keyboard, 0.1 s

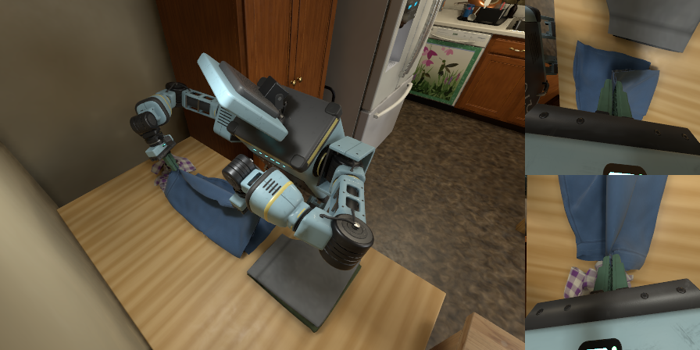R -374 703 793, 33 93 -13, -33 -1 -94, 3. L -36 666 539, 16 97 18, -64 24 -73, 4. Base. Camera 1644, -1 69 72, 100 2 0

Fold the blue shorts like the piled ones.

R> d5 f5 w7 k1 q4 l1 L> d8 f8 w9 i1 l1
